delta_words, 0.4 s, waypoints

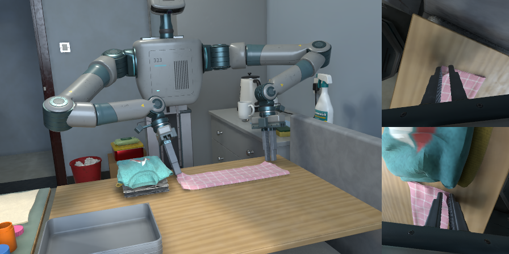R -75 452 1231, 30 89 -35, -17 41 89, 14. L 291 453 1337, 2 97 -25, 71 -19 -68, 16. Base. Camera 478, -1 23 97, 100 5 0

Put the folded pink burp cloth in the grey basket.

R left 2 up 9 away 8 tipaway 2 tipleft 1 open 3 L left 1 up 9 away 4 tipaway 0
